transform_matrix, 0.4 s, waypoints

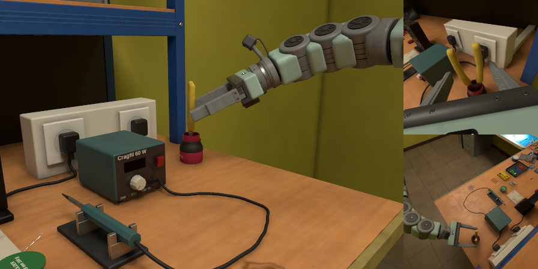R 196 -528 118, 67 -59 -44, -65 -76 1, 78. Base. Camera 740 18 269, -70 -67 -26, -69 72 0
matrix: 0.341 -0.655 0.674 0.196 -0.285 -0.756 -0.590 -0.528 0.896 0.009 -0.444 0.118; gripper: 0.078
base: 0.000 0.000 0.000

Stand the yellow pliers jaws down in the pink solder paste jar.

matrix: 0.385 -0.657 0.648 0.163 -0.325 -0.754 -0.571 -0.501 0.864 0.009 -0.504 0.142
